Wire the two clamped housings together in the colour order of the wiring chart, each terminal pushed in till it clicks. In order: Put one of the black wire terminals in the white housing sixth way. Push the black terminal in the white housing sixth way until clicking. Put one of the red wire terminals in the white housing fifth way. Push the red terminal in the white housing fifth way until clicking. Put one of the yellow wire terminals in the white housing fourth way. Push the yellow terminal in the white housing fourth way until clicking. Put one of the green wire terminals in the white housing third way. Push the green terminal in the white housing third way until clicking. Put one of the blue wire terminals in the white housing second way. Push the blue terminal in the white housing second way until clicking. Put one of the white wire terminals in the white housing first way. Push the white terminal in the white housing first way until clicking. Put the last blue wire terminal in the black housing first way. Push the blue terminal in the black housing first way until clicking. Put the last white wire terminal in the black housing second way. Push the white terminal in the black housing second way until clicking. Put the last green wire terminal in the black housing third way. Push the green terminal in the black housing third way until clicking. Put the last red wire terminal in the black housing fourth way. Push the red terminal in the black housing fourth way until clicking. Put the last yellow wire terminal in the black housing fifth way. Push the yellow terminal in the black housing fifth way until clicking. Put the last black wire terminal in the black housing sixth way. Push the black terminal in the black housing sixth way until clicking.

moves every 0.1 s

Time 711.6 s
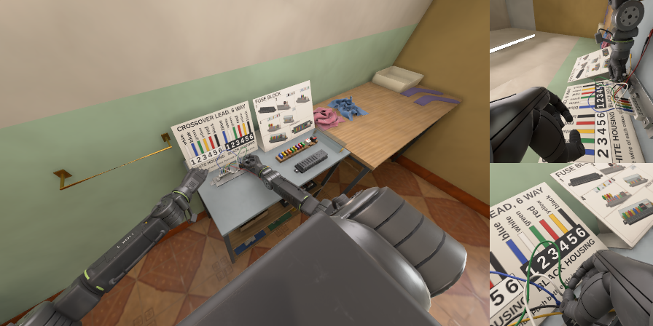C550 R499660389409528531532500595000t515532591i515545593m505537555r491536549l482534545e565618295 L457631343483563576434550444006t515474590i515447592m505463562r492466556l482467549e410605234 E466550

R500499499m500500503l501499502
R500498499m500500503r500499502l500499502
R500496499t499503498i500497498r500499502
R499494499m500500502l500500502
R499492499m500500502r500500502
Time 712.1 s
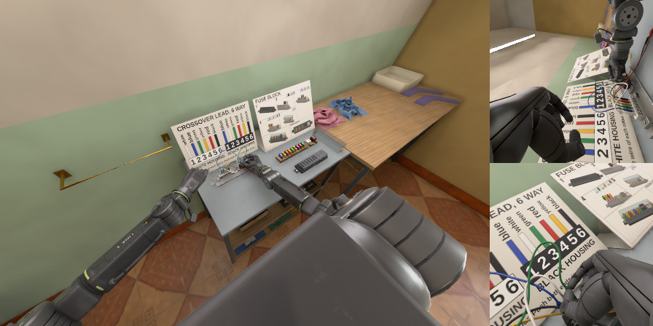C550 R499660389409528531532500595000t514531591i516545593m505537559r491534552l482533547e565618295 L457631343483563576434550444006t515474590i515447592m505463562r492466556l482467549e410605234 E466550

R498490499
R498489499
R498492499
Rm500500501
hold
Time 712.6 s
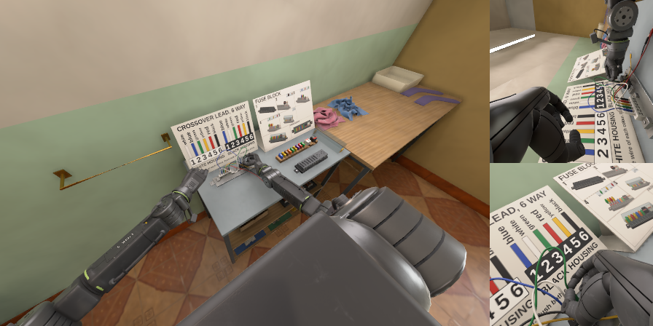C550 R499657389409528531532500595000t514533590i516544592m505537560r491534553l482533548e565618294 L457631343483563576434550444006t515474590i515447592m505463562r492466556l482467549e410605234 E466550

hold
Rl500500501
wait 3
Rt501504498i501495498
Rt502509496i502492495m500500499r500500499l501500499
Rt503513493i503488492m500500497r500500498l501500498
R500499499
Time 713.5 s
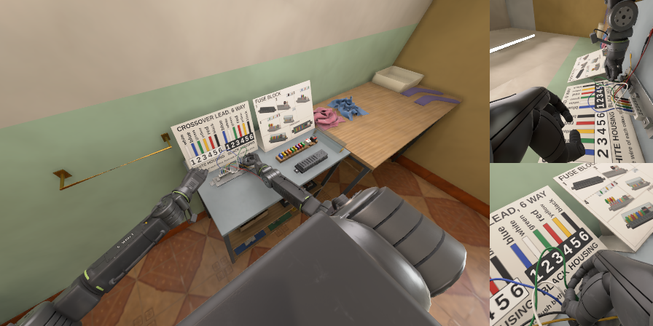C550 R499657389409528531532500595000t514533591i516544592m505537559r492534553l482533548e565618294 L457631343483563576434550444006t515474590i515447592m505463562r492466556l482467549e410605234 E466550

R500500499t503513492m500500497r500500498l500500498
R501502498m500500497r500500498l500500498
R501505498t502511494i502490494r500500498
R501507498t501507496i501493496m500500498r500500498l500501498
R501508498t501505498i501495498m500501498r500501498
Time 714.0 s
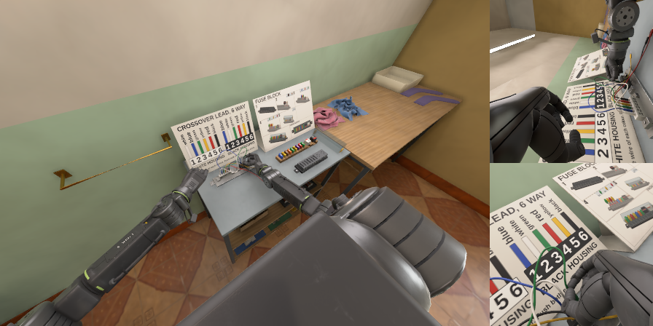C550 R499658390409527531532499595000t514533591i516544592m506537555r492534550l482534545e565618295 L457631343483563576434550444006t515474590i515447592m505463562r492466556l482467549e410605234 E466550

R501510498m500501500r500501499
R501510498m500500501r500501501l500500501
R501510498m500499502r500500502
Rm500499502
Rt501506497i501495497m500500502l501499501
